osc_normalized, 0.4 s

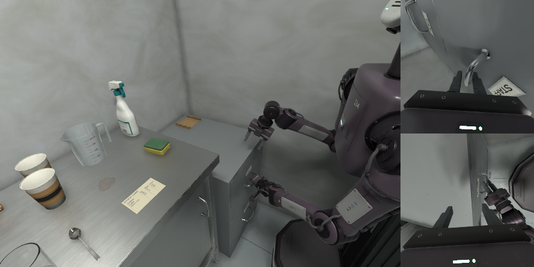R 442 -186 792, 35 1 -94, -92 21 -34, 70. L 422 -181 524, 44 -69 -58, 69 -15 71, 25. Base. Camera 329 652 1401, 37 -76 -54, -92 -38 -9

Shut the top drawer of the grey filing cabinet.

[0.001, -0.001, -0.001, 0.000, 0.000, 0.000, -0.27, -0.009, 0.004, 0.006, 0.000, 0.000, 0.000, 0.42, 0.000, 0.000, 0.000]
